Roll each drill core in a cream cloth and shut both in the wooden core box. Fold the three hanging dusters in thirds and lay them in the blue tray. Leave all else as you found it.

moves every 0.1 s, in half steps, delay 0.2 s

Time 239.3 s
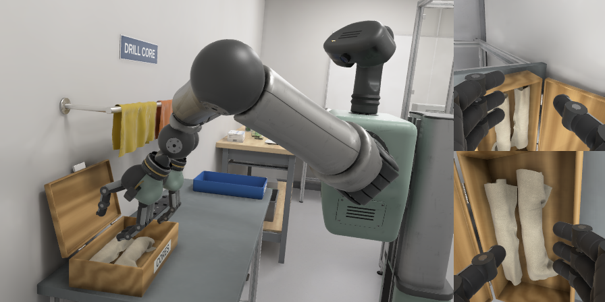C510 R451597524464593507591537483050t500465645i523533647m500533647r477533647e516507577 L438580457443581511420442516054t500537645i523464647m500465646r477464646e495499381

R536478572505502522500e554490565 L469454540501498514500e491476542
R533482576505500522500e558496568 L465460540501498512500e491478544
R533484576505500524500e562506568 L461464540502498508500
R532486572505502522500 L460468538502498506500
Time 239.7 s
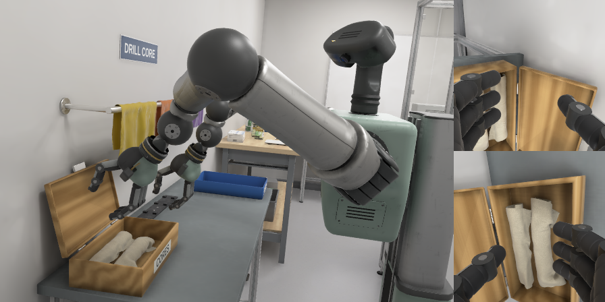C510 R459590537449585511584552483050t500465645i523533647m500533647r477533647e527503591 L431570465435575512426434513061t500540645i523462647m500461646r477461646e494494389

R530484570505502520500 L460472536502498506500
R530484568505500520500 L460474534502498506500
R530486564505500520500 L462474534502498508500
R526488562505500520500 L466474532
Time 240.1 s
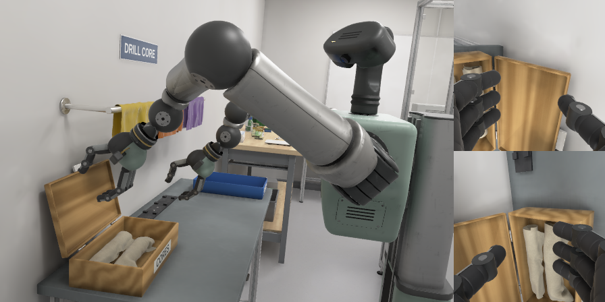C510 R465587554435575514574566485050t500465645i523533647m500533647r477533647e541505605 L422563474431571511429430512061t500540645i523462647m500461646r477461646e491492398

R521490545503502514500 L475480522500500504500
R511494521502502506500e527510516 L487490509
Re506498502
hold
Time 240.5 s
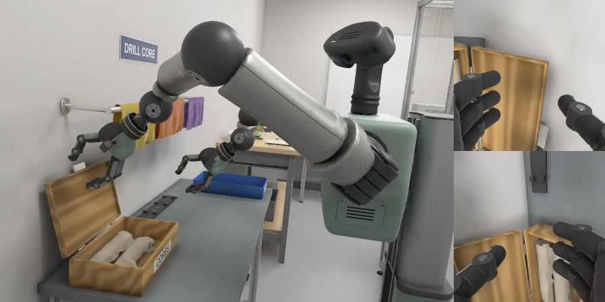C510 R470584567426565516564576486050t500465645i523533647m500533647r477533647e557512617 L414558481428569511432427511061t500540645i523462647m500461646r477461646e489491405

hold
hold
hold
R502498496
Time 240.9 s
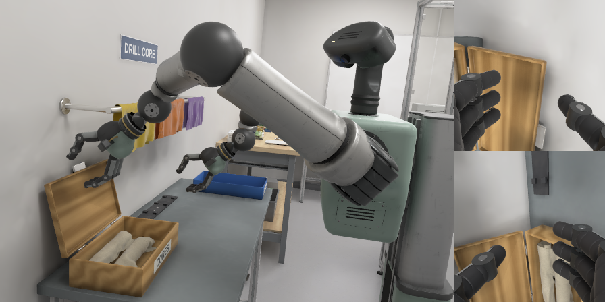C510 R470584567426565516563576487050t500465645i523533647m500533647r477533647e558512617 L413558481428569511432427511061t500540645i523462647m500461646r477461646e489491405

hold
L502498498
hold
hold
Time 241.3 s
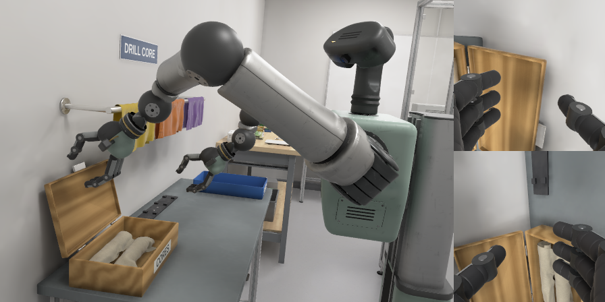C510 R470584567426565516563576486050t500465645i523533647m500533647r477533647e557512617 L413558481428569511432427511061t500540645i523462647m500461646r477461646e489491405

L494508502
L486518505
L480524507502500502500
L480522507e489512517
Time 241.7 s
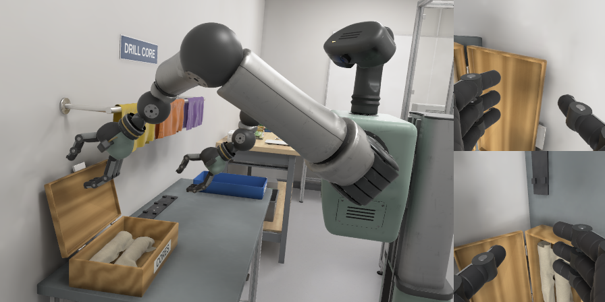C510 R470584567426565516563576486050t500465645i523533647m500533647r477533647e557512617 L412559481428569511432427511061t500540645i523462647m500461646r477461646e489491406

L480524507
L480522507
R502498498 L480524507
L478524507
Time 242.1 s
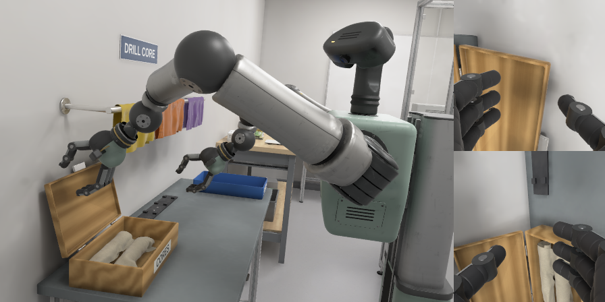C510 R470584567426565516563576486050t500465645i523533647m500533647r477533647e557512617 L407565483427568511433427510061t500540645i523462647m500461646r477461646e486494409

L476520507
L476518507
L476512507
L478508507
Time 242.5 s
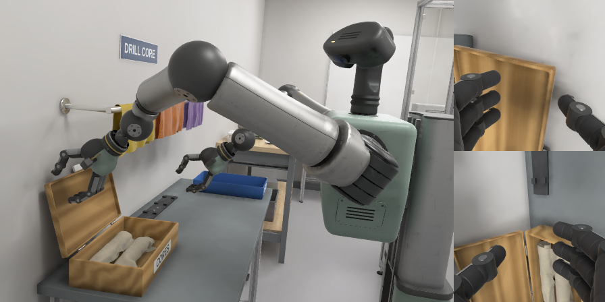C510 R470584567426565516563576486050t500465645i523533647m500533647r477533647e557512617 L402570485427568511433427510061t500540645i523462647m500461646r477461646e484498412

L486504503
hold
hold
Lt500502500
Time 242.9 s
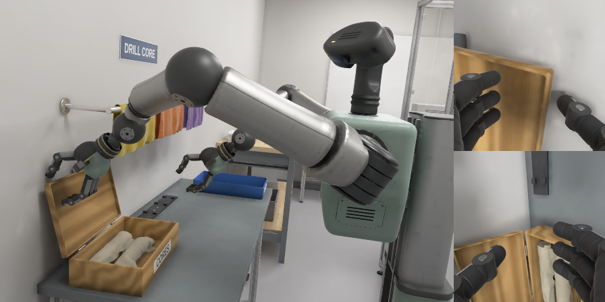C510 R470584567426565516563576486050t500465645i523533647m500533647r477533647e557512617 L398572486427568511433426510060t500539645i523462647m500461646r477461646e482500415

Lt500503501
L500502498
L500504498t500504501
L498506498
L498506498
L500498498t500504500
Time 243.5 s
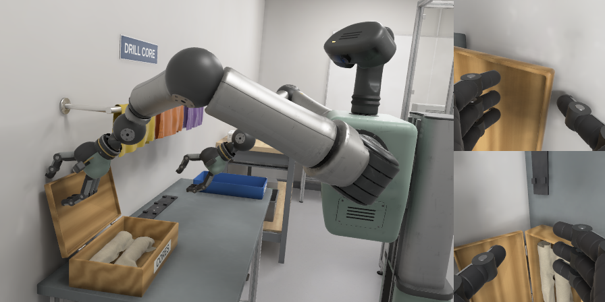C510 R470584567426565516563576486050t500465645i523533647m500533647r477533647e557512617 L398572486427567512433426510060t500539645i523462647m500461646r477461646e482501415

hold
Lt500505500
hold
hold
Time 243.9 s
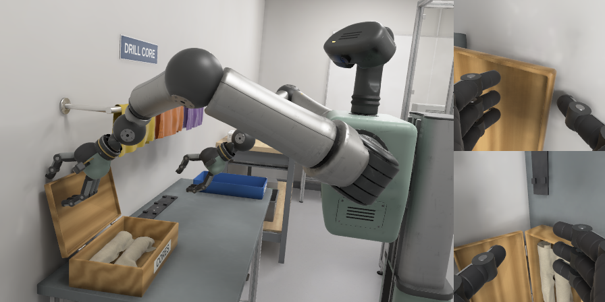C510 R470584567426565516563576486050t500465645i523533647m500533647r477533647e557512617 L398572486427568512433426510060t500539645i523462647m500461646r477461646e482501415

Lt500506501
hold
L502496496500498500500
L502498496
Lt500506500
L500500496500500498500
Lt500505500
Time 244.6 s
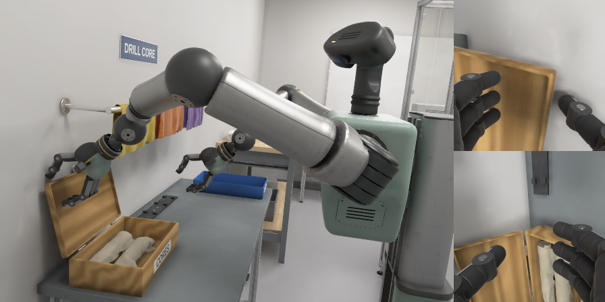C510 R470584567426565516563576486050t500465645i523533647m500533647r477533647e557512617 L398572486427568511433426510062t500541645i523462647m500461646r477461646e482501415

L500500498
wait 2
Lt500503500
L500502498
L500504498
L500506498
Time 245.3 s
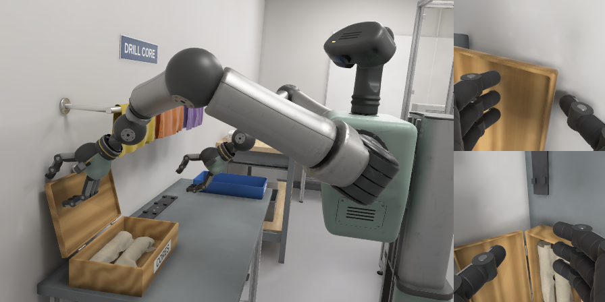C510 R470584567426565516563576486050t500465645i523533647m500533647r477533647e557512617 L398572486428568511433427510063t500542645i523462647m500461646r477461646e482501415

L498506498t500502500
L498506498
L500506498t500501500
L500506496
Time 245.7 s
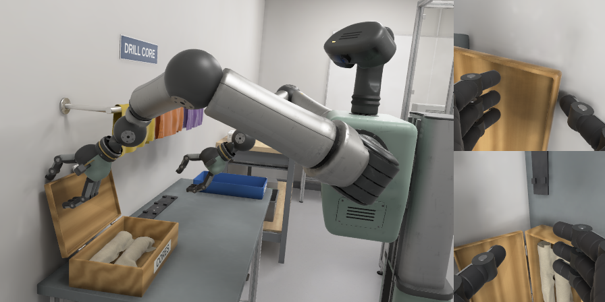C510 R470584567426565516563576486050t500465645i523533647m500533647r477533647e557512617 L398573486428568511433427510063t500542645i523462647m500461646r477461646e482501415

L500506496
L500506498t500501500
L500506498
L500498498t500499500
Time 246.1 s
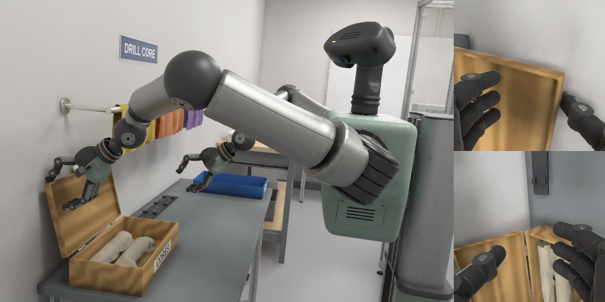C510 R470584567426565516563576486050t500465645i523533647m500533647r477533647e557512617 L398575486427568511433427510063t500542645i523462647m500461646r477461646e481502415

hold
L500498498500500500500
Lt500499501
hold
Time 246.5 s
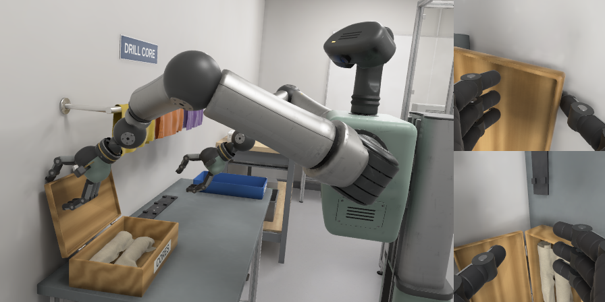C510 R470584567426565516563576486050t500465645i523533647m500533647r477533647e557512617 L398574486427568511433427510063t500542644i523462647m500461646r477461646e481502415

hold
L504500496
L510500495500500498500t500498500
L514498495
L516496495
L518496495t500496500
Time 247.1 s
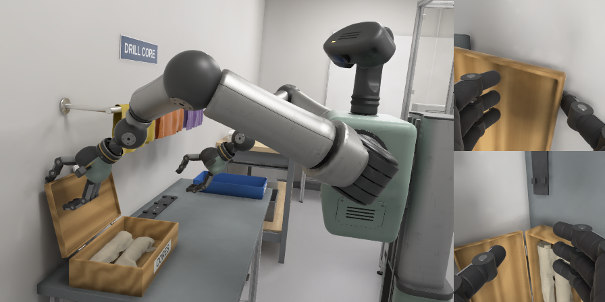C510 R470584567426565516563576486050t500465645i523533647m500533647r477533647e557512617 L399574486428568511433427510064t500543645i523462647m500461646r477461646e482502414

L518498495498500498500t500495500
L516498495
L516498497
L518500495t500494499
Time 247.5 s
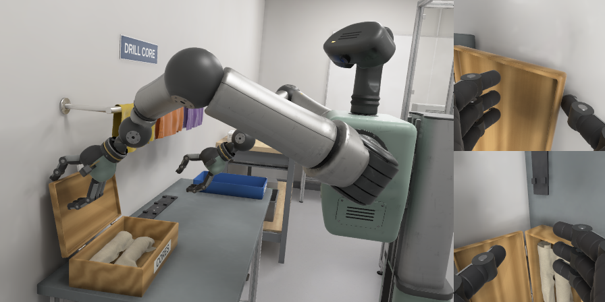C510 R470584567426565516563576486050t500465645i523533647m500533647r477533647e557512617 L402573485428568511432427510064t500543645i523462647m500461646r477461646e482501413

L518500495
L518498495t500493499
L516498495
L516500495
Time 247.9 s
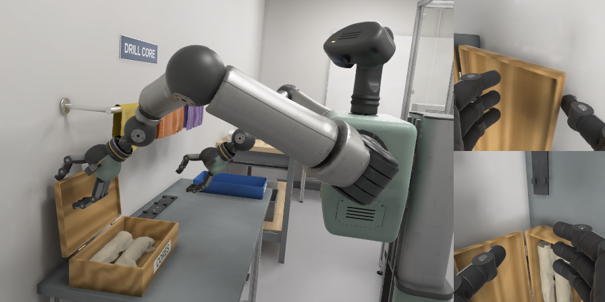C510 R470584567426565516563576486050t500465645i523533647m500533647r477533647e557512617 L405573485428568511432427510063t500543645i523462647m500461646r477461646e483500412

L516500495t500494500
L514500495
hold
Lt500499500
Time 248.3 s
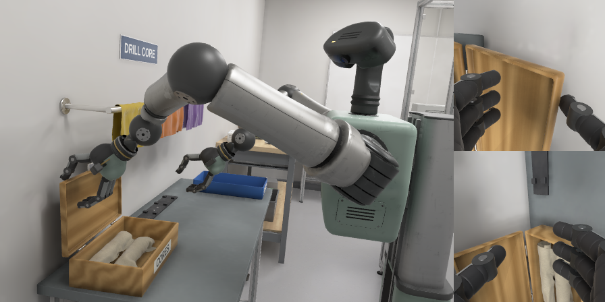C510 R470584567426565516563576486050t500465645i523533647m500533647r477533647e557512617 L408572484428569511432427510061t500540645i523462647m500461646r477461646e484499410

L502498500t500501500
Lt500502500
Lt500496500i500504500m500503500r500503500
L500500500502500502500t500495500i500507500m500507500r500507500
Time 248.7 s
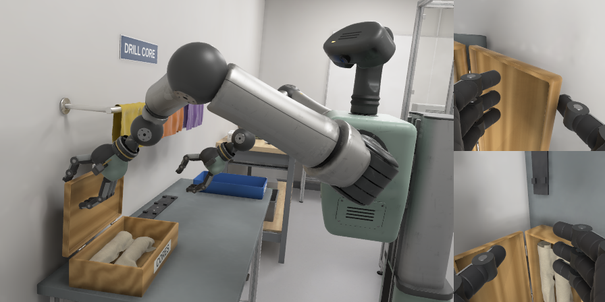C510 R470584567426565516563576486050t500465645i523533647m500533647r477533647e557512617 L409572484428569511432428511058t500537645i523462647m500461646r477461646e484499410

Li500510500m500510500r500510500
L498498498t500499500i500502500m500503500r500503500
L498498498t500495499i500500499
L498498500t500485497i500506499m500505499r500505499
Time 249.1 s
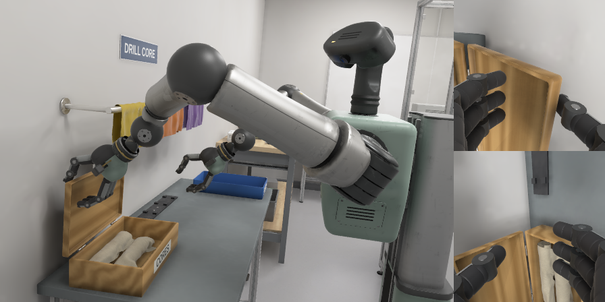C510 R470584567426565516563576486050t500465645i523533647m500533647r477533647e557512617 L409573485428568511432427510048t500534645i523469647m500468646r477468647e483499410

Lt500477494i500511498m500510498r500510498
L500498500t500502500i500502500m500502500r500502500
Lt500509502i500501501m500502501r500502501
L506498498t500508503
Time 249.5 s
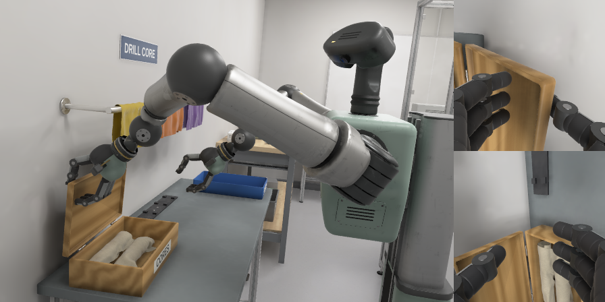C510 R470584567426565516563576486050t500465645i523533647m500533647r477533647e557512617 L408572485428568511432427510028t500520642i523475645m500474645r477474645e483499411

L510498497
L512498497
L514498497
L516498495
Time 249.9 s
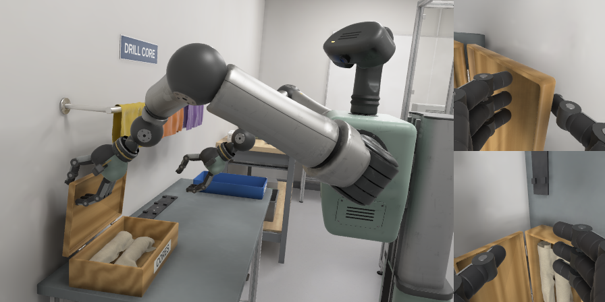C510 R470584567426565516563576486050t500465645i523533647m500533647r477533647e557512617 L409573485428568511433427510037t500528645i523474647m500474646r477473647e483499410

L516498495
L518498497
L520500495
L522500495
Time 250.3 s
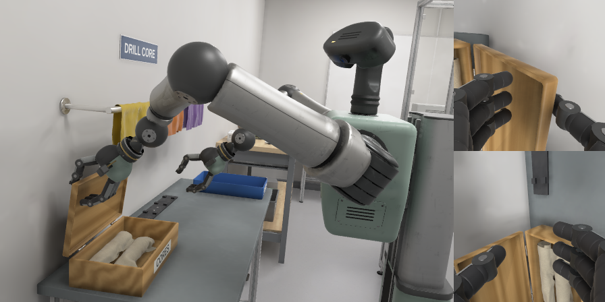C510 R470584567426565516563576486050t500465645i523533647m500533647r477533647e557512617 L412572484428568511433427510036t500528645i523474647m500474646r477474647e484499409

L524500493
L526502494
L528504494
L530506494
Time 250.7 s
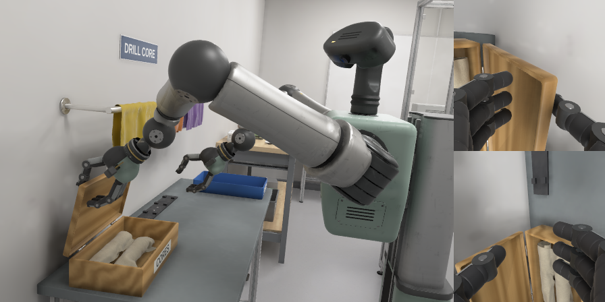C510 R470584567426565516563576486050t500465645i523533647m500533647r477533647e557512617 L417573483428568511433427510036t500528645i523474647m500474646r477474647e484498408

L532508494e502494500
L534508494
L536510494
L536514494
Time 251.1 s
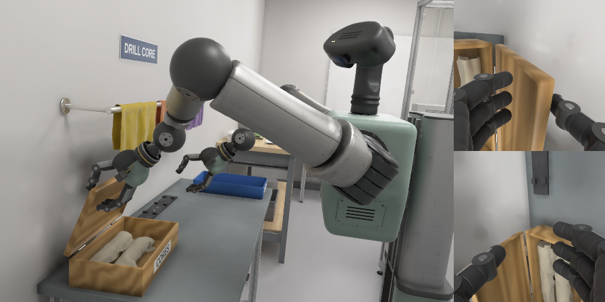C510 R470584567426565516563576486050t500465645i523533647m500533647r477533647e557512617 L423575482428568511433427510036t500527645i523474647m500474646r477474647e485497407

L536516494
L537520492
L537522492
L534524494
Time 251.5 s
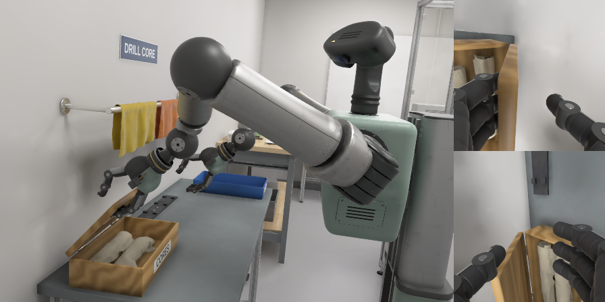C510 R470584567426565516563576486050t500465645i523533647m500533647r477533647e557512617 L431578481428568511433427510036t500527645i523474647m500474647r477473647e485497407

L532524494
L532526494
L530528494e495506516
L528530494e495506516
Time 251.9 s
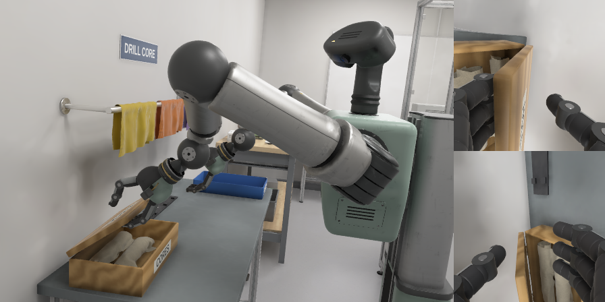C510 R470584567426565516563576486050t500465645i523533647m500533647r477533647e557512617 L438584480428568511433427510036t500527645i523474647m500474647r477473647e484498409

L524528495r500501500
L522528495m500501500
L520528495
L518526495
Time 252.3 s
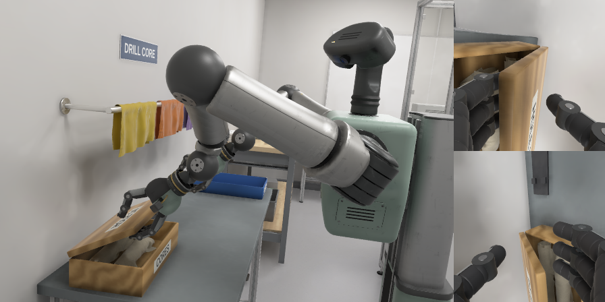C510 R470584567426565516563576486050t500465645i523533647m500533647r477533647e557512617 L443591479428568511433427510036t500527645i523474647m500474647r477474647e483500412

L516524497
L514524497
L512522497
L510520497
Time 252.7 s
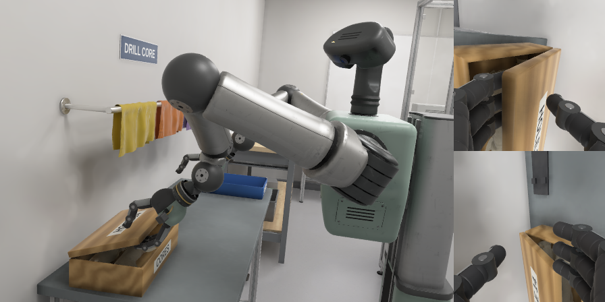C510 R470584567426565516563576486050t500465645i523533647m500533647r477533647e557512617 L446597479428568511433427510036t500527645i523474647m500474647r477474647e481503415

L508516497r500501499
L508516498
L508514498
L506512498
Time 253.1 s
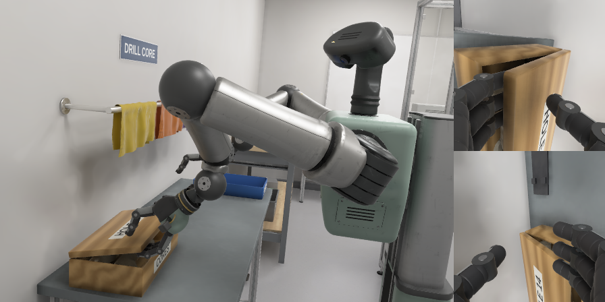C510 R470584567426565516563576486050t500465645i523533647m500533647r477533647e557512617 L448601479428568511433427510036t500527645i523474647m500474647r477474646e480506417

L506512498
L506512498
L504508498
hold
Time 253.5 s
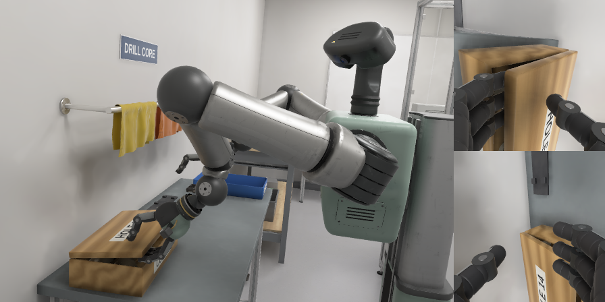C510 R470584567426565516563576486050t500465645i523533647m500533647r477533647e557512617 L449605479428568511433427510035t500527645i523474647m500474647r477474646e479508419

hold
Lr500500501
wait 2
L504500498
L506502496
L506502496
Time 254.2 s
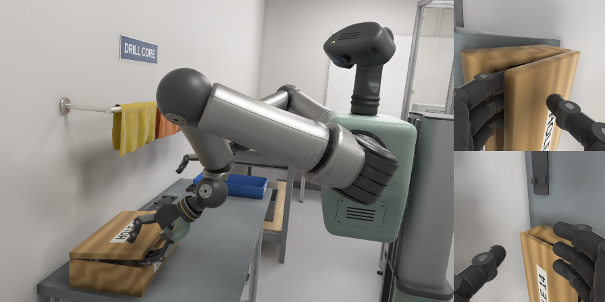C510 R470584567426565516563576486050t500465645i523533647m500533647r477533647e557512617 L449605479428568511433427510036t500527645i523474647m500474647r477474647e478509419

L506502498
L506502498
L508500498
L508500498
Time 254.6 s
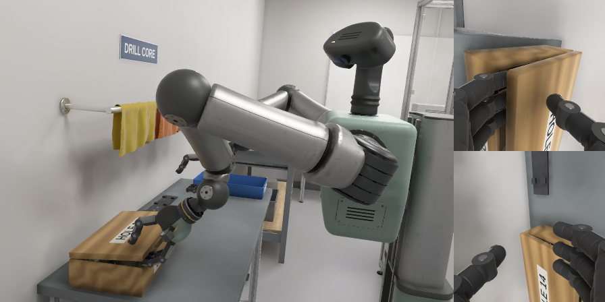C510 R470584567426565516563576486050t500465645i523533647m500533647r477533647e557512617 L450606478428568511433427510036t500527645i523474647m500474647r477474647e478509420

L506500498
L506502496
L506502496e500498506
L506502498
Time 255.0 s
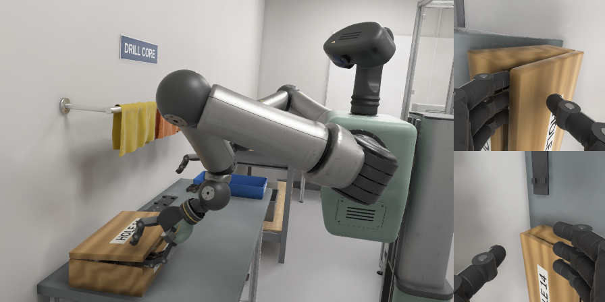C510 R470584567426565516563576486050t500465645i523533647m500533647r477533647e557512617 L451607478428568511433427510036t500527645i523474647m500474647r477474647e478510421

L506502498r500500499
L508502498
L508502497m500499500
L506504496
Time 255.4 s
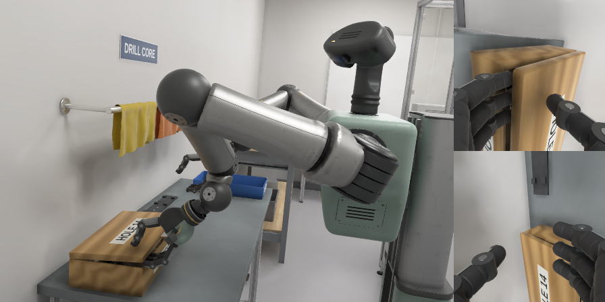C510 R470584567426565516563576486050t500465645i523533647m500533647r477533647e557512617 L451607478428568511433427510035t500527645i523475647m500475646r477475646e478509422

L504504496i500498500m500498500r500499500
L504504498
L506504498i500497501r500498501
L506502496i500496501m500497501
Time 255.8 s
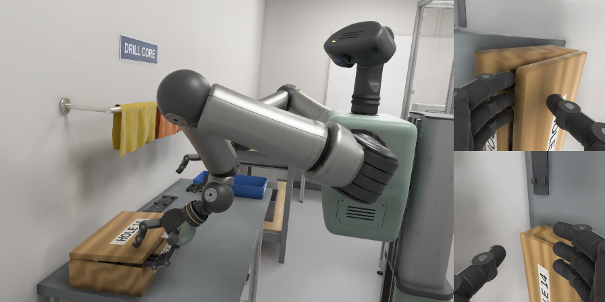C510 R470584567426565516563576486050t500465645i523533647m500533647r477533647e557512617 L452608478428568511433427510034t500527645i523476646m500476646r477475646e478510423

L510502497m500496501r500497501
L512500497i500495501r500496501e503490512
L512494497i500499500m500499500r500499500e507480516
L516488497i500501500m500501500r500501500e509476519
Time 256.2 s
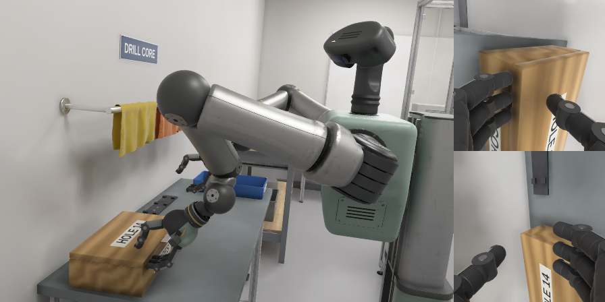C510 R470584567426565516563576486050t500465645i523533647m500533647r477533647e557512617 L454609478428568511432427510036t500527645i523473647m500473647r477474647e478510424

L514488495e509478515
hold
hold
hold
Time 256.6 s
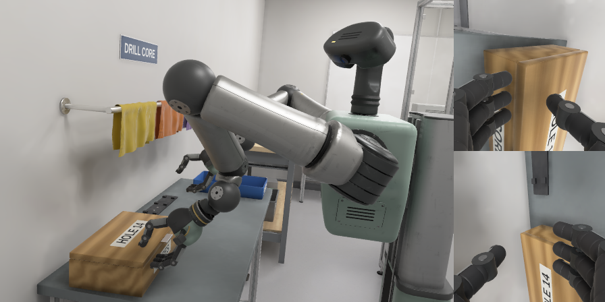C510 R470584567426565516563576486050t500465645i523533647m500533647r477533647e557512617 L456607477428568511433427510036t500527645i523473647m500473647r477474647e479505428

L502498498
R502490498e498492500 L502488498e498492498
R502474498e498476500 L502474498e498478498
R502458498e498462500 L502460498e498464498
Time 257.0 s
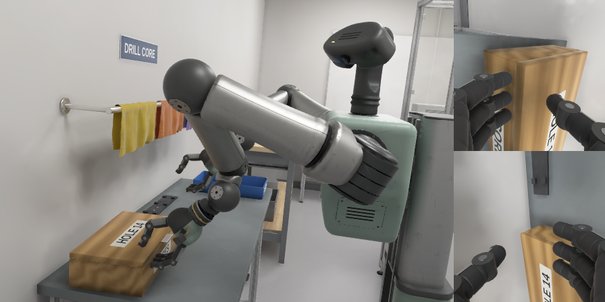C510 R470584567426565516563576486050t500465645i523533647m500533647r477533647e557512617 L456607477428568511433427510036t500527645i523474647m500474647r477474647e480504428

R502448496e498454500 L504450498e500456496
R502442496e500452498 L502442498e502450492
R502448498e500454498 L502448498e502454494
R502456498e498460500 L502456498e500460496
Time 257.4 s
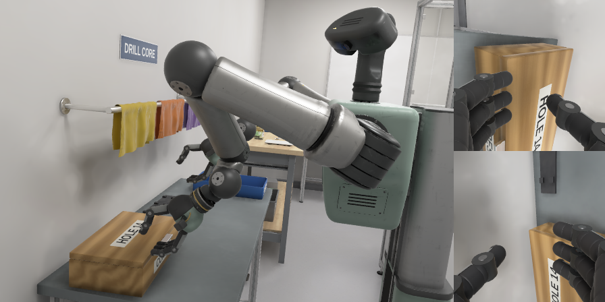C510 R470574567425565516563576486050t500465645i523533647m500533647r477533647e557504617 L456597477428568511433427510036t500527645i523474647m500474647r477474647e480497428

R502458498e498462500 L502460500e498462498
R502460498e498462500 L500460498e498462498
R502468498e496464500 L502468498e496468502
R502482498e494478500 L502482498e496482504
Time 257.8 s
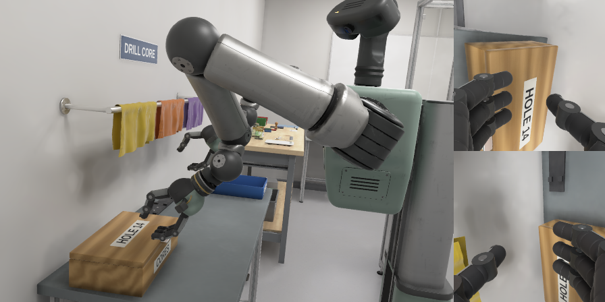C510 R470565567426565516563576486050t500465645i523533647m500533647r477533647e557495617 L456587477428568511433427510036t500527645i523474647m500474647r477474647e480487428

L502494498e498494502
Le500500498
hold
R502494496
